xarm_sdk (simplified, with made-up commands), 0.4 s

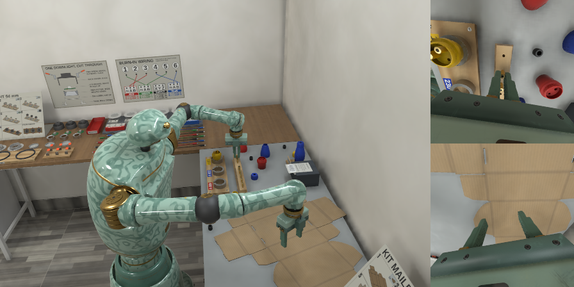R 682 -117 110, 0 0 -100, 68 73 0, 66. L 392 493 66, 0 0 -100, 99 11 0, 9. Base. Camera 658 -1069 1045, -20 84 -49, 98 20 -6
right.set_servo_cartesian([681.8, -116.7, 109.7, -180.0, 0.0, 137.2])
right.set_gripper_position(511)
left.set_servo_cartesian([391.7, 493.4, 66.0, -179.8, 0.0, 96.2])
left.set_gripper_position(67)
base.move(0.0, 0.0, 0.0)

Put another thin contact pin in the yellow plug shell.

right.set_servo_cartesian([681.7, -116.8, 109.8, -180.0, 0.0, 137.2])
left.set_servo_cartesian([391.7, 493.7, 109.9, -179.7, 0.0, 96.2])
left.set_gripper_position(0)
base.move(0.0, -0.2, 0.0)
